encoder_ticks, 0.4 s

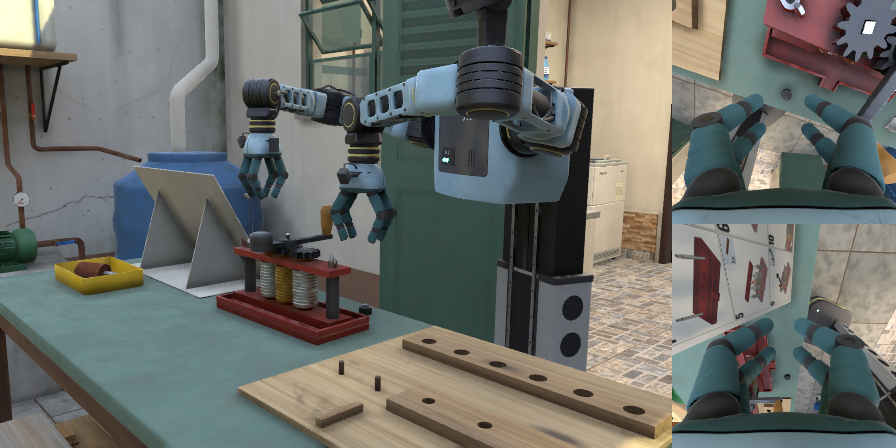R joints 106 51 -98 97 -79 93 23, 494 -233 220, 0 1 -100, -92 -39 0, 20, tips 19 -18 131, 19 18 131, -19 18 131, -19 -18 131. L joints 105 36 -102 119 -82 82 33, 380 83 167, 2 2 -100, 66 -75 0, 42, tips 19 29 131, 19 -29 131, -19 -29 131, -19 29 131. Torso joints 742. Base. Camera 829 1156 363, -34 -93 -15, -94 35 0
3254,2627,931,3149,1144,3103,2307,20,19,-18,131,19,18,131,-19,18,131,-19,-18,131,3247,2456,890,3407,1117,2986,2424,42,19,29,131,19,-29,131,-19,-29,131,-19,29,131,742,0,0,2048

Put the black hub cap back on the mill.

3254,2627,930,3150,1143,3102,2307,21,19,-19,131,19,18,130,-19,19,130,-19,-18,131,3150,2367,806,3414,988,2883,2644,41,19,28,130,19,-29,131,-19,-30,131,-19,30,131,742,0,0,2048
